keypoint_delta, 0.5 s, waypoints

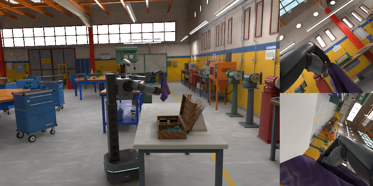R 270 403 2742, 95 31 3, -3 0 100, 0, tips 17 39 124, 24 53 126, 6 52 125, -13 40 67. L 309 187 2725, 79 57 -21, -55 82 15, 0, tips 17 -43 121, 24 -58 125, 6 -53 123, -14 -43 56. Base. Camera 1429, 0 15 99, 100 3 0

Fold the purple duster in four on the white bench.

R500499500t504530487i499482493m500486492r500500497 L499501500t502480491i499514494m500508496r500500500 B500500500
